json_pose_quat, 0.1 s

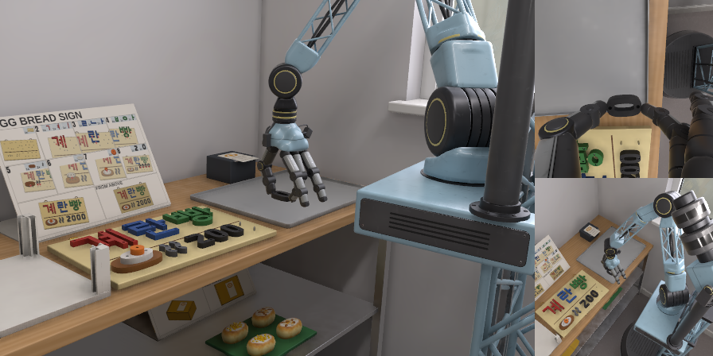R 530 -76 83, 0 -1 -100, -98 21 0, 56, tips 0 -40 175, 30 111 168, 0 39 178, -30 108 169. Camera -266 1140 490, 55 -80 -25, -82 -58 3
{"arm": {"position": [0.530, -0.076, 0.083], "rotation": [0.004, 0.629, -0.778, 0.006], "gripper": 0.056, "thumb": [0.000, -0.040, 0.175], "index": [0.030, 0.111, 0.168], "middle": [0.000, 0.039, 0.178], "ring": [-0.030, 0.108, 0.169]}}

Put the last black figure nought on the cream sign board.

{"arm": {"position": [0.532, -0.010, 0.082], "rotation": [0.000, 0.626, -0.780, 0.003], "gripper": 0.041, "thumb": [0.000, -0.037, 0.175], "index": [0.030, 0.109, 0.169], "middle": [0.000, 0.034, 0.177], "ring": [-0.030, 0.108, 0.170]}}
